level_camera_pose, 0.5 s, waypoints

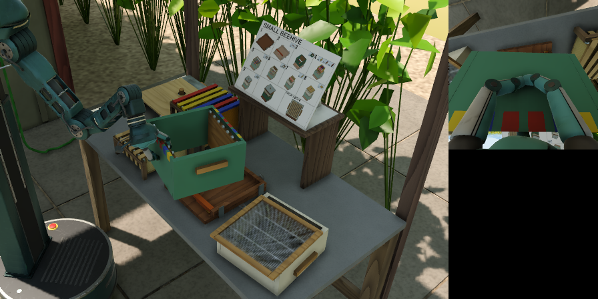R -219 1096 1394, 33 93 17, -1 -18 98, 15, tips 0 -3 149, 6 4 152, -32 19 153. Base. Camera 1360, 1 61 80, 100 -1 0
R445774599533593517499482598015t500500500i500500500m500500500 B500500500

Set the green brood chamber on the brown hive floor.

R470793612537589528478479595030t500526480i463479461m542476473
